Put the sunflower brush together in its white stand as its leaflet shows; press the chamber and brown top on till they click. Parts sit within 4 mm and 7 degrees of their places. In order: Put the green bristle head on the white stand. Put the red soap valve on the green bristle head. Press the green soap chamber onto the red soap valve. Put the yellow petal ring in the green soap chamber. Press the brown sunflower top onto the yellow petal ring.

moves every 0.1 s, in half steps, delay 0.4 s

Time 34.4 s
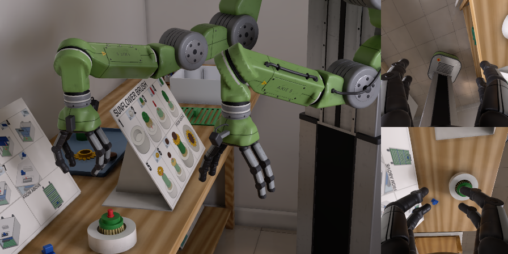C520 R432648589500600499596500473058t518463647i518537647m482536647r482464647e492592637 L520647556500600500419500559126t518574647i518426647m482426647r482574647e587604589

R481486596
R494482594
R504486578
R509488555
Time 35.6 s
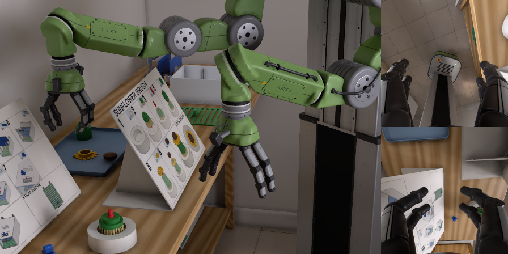C520 R418639630500600500596500473059t518463647i518537646m482537647r482463647e490589656 L520647557500600500419500559126t518574647i518426647m482426647r482574647e587605589

B473471500
B466463500
B462458500
B458455500
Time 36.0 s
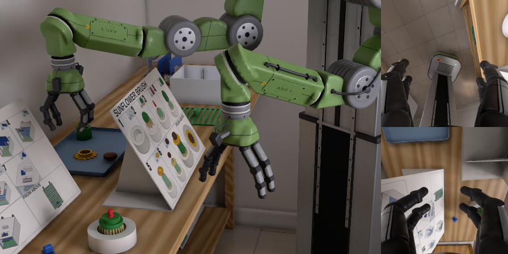C520 R418639632500600500596500473059t518463647i518537646m482537647r482463647e491589659 L520648558500600501419499559126t518574647i518426647m482426647r482574647e587605592

B456453499
R501500496 B456453499
B458454500
B461457500
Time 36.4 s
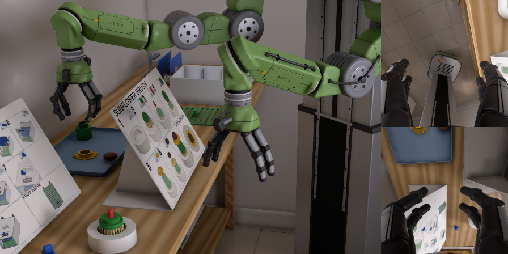C520 R421639654500600500596500472059t518463647i518537646m482537647r482463647e493589680 L522647580500600500419500559126t518574647i518426647m482426647r482574647e590605613

B465462500
B470468500
B477475500
B485484500
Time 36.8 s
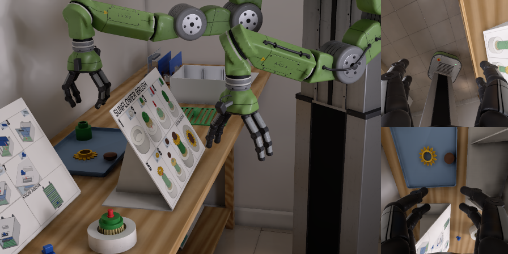C520 R423639682500600500596500472059t518463647i518537646m482537647r482463647e496589707 L525647608500600500419500559126t518574647i518426647m482426647r482574647e592605640

B493493500
hold
hold
hold
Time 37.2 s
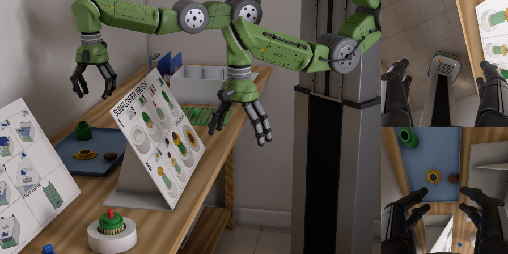C520 R425639702500600499596500472059t518463647i518537646m482537647r482463647e497589727 L527647628500600500420500559126t518574647i518426647m482426647r482574647e594605660

hold
hold
hold
hold
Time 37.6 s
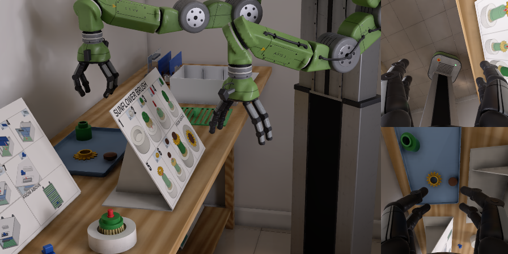C520 R426639703500600500596500472059t518463647i518537646m482537647r482463647e498589729 L527647629500600500419500559126t518574647i518426647m482426647r482574647e594605662

hold
hold
R499502516
R494506542
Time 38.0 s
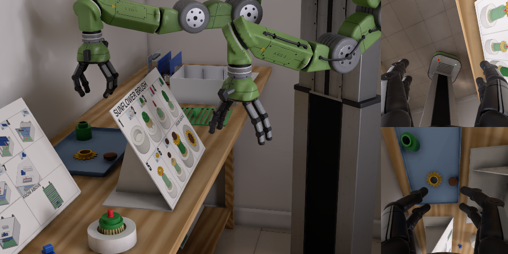C520 R426639704500600500596500472059t518463647i518537646m482537647r482463647e498589729 L527647630500600500420500559126t518574647i518426647m482426647r482574647e595605662

R489510568
R483516587
R480522592
R478526590
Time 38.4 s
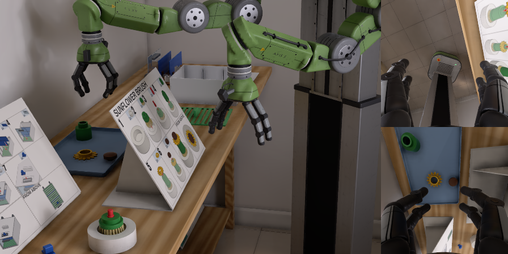C520 R425639705500600500596500472059t518463647i518537646m482537647r482463647e498589730 L527647629500600500420500559126t518574647i518426647m482426647r482574647e594605662

R474534584
R472540577
R467552565502500501500
R462564552
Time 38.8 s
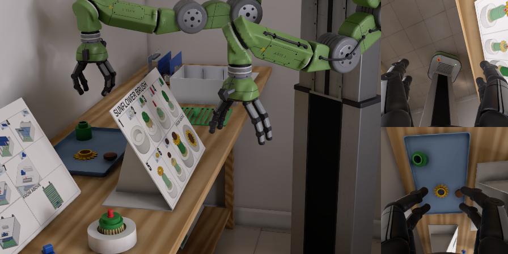C520 R422643722500600499596500472059t518463647i518537646m482537647r482463647e497591737 L527647630500600500420500559126t518574647i518426647m482426647r482574647e595605662

R461576533
R464578517
R476566505
R485546500
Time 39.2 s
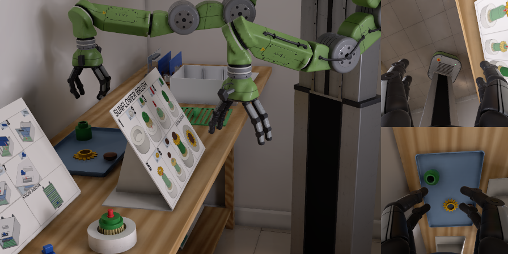C520 R414652738501600500596499473059t518463647i518537646m482537647r482463647e491593743 L527647630500600500419500559126t518574647i518426647m482426647r482574647e594605662

R497524497
hold
hold
hold
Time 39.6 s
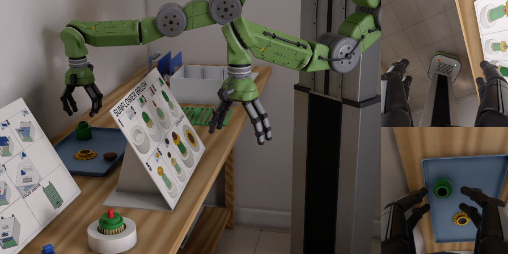C520 R407669744501600500596499472059t518463647i518537646m482537647r482463647e483595745 L527647630500600500420500559126t518574647i518426647m482426647r482574647e595605662

hold
hold
hold
R502498499
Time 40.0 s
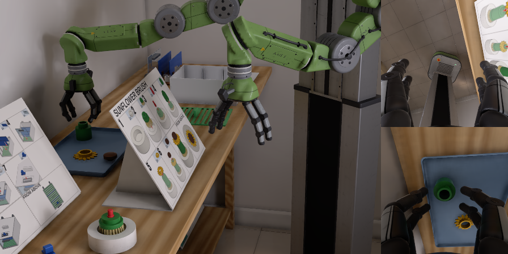C520 R406672743500600500596500472059t518463647i518537646m482537647r482463647e482595745 L527647630500600500419500559126t518574647i518426647m482426647r482574647e595605662

hold
hold
R504516499t500502500i500498500m500498500r500502500
R504536501t500505499i500493499m500492499r500508499
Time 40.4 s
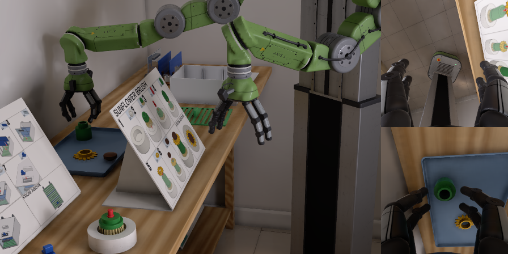C520 R406672743500600500596500472059t518463647i518537646m482537647r482463647e482595745 L527647630500600500420500559126t518574647i518426647m482426647r482574647e594605662

R504542501t500502500i500498500m500498500r500502500
R504538501t500506499i500491499m500491499r500509499
R504522501t500499500i500502500m500502500r500498500
R504506501
Ri500504501
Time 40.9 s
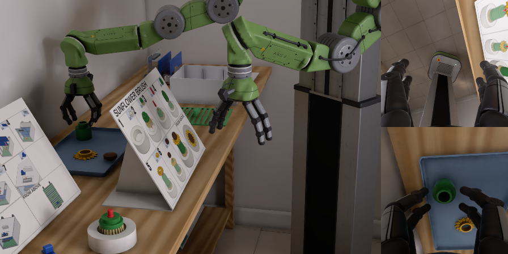C520 R406676743500600500596500472055t518465647i518535646m482535647r482465646e481596745 L527647630500600500420500559126t518574647i518426647m482426647r482574647e595605662

Rt500503501i500497501m500497501r500503501
Rt500509500i500490500m500490500r500510500
Rt500512500i500488500m500488500r500512500
Rt500504499i500494499m500494499r500506499
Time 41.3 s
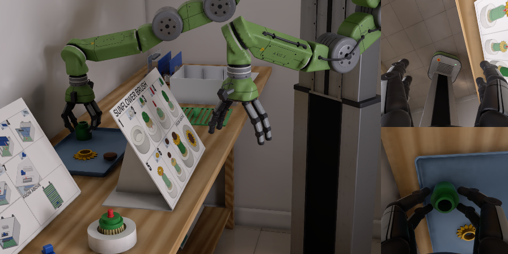C520 R406682744500600500596500472051t518466646i518533646m482533646r482468646e480597745 L527647630500600500420500559126t518574647i518426647m482426647r482574647e595605662

Rt500514495i500479493m500479493r500520493
Rt500525490i500464484m500464484r500535484
R502494499t500529487i500458479m500459479r500541479
R503474497i500460480m500461480
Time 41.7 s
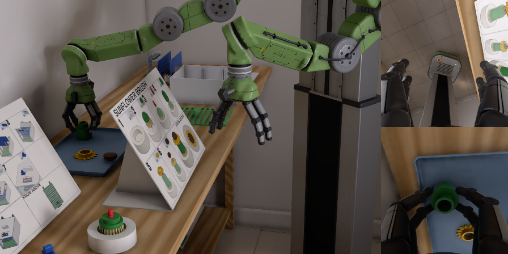C520 R406682744500600500596500472040t518472647i518528647m482527647r482473647e480598745 L527647630500600500419500559126t518574647i518426647m482426647r482574647e595605662

R502450492
R496428478e501474490 Le498502499
R493412460t499527489
R488408447
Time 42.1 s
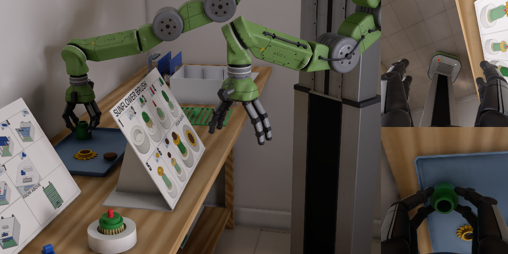C520 R406681743500600500596500472034t519475645i518525646m482524646r482475646e480597745 L527647630500600500420500559126t518574647i518426647m482426647r482574647e595605662

R489414438
R489414437
R492416435
R497416430
